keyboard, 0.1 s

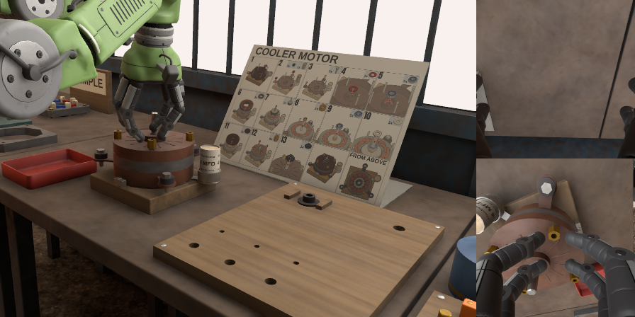R -146 192 753, -9 98 15, -85 0 -53, 22, tips 19 -19 147, 18 19 147, -18 19 146, -18 -19 147. L -206 182 1109, 1 100 0, -78 0 62, 126, tips 19 86 139, 18 -86 139, -18 -86 139, -18 86 139. Base. Camera 307, 2 30 95, 100 -6 0

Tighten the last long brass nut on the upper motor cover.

R> a2 s3 q13
